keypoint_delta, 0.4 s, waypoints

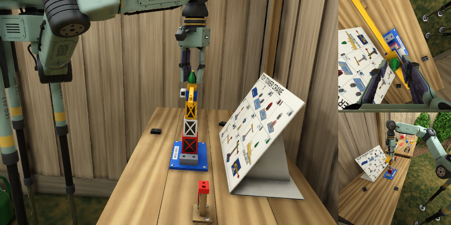R 76 153 837, 0 100 0, -80 0 60, 37. Base. Camera 1173, 0 31 95, 100 -1 0

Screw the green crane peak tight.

R500497500511500528489500473 B500500500
